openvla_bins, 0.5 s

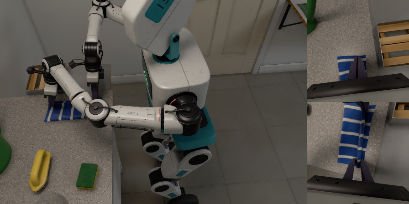R -270 -14 1293, -7 78 63, -10 -63 77, 22. L -470 7 1277, -28 61 74, -11 -79 61, 3. Base. Camera 1021, -1 -63 -78

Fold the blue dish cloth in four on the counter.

128 125 131 133 127 128 44 128 125 131 134 127 129 45 128 128 128
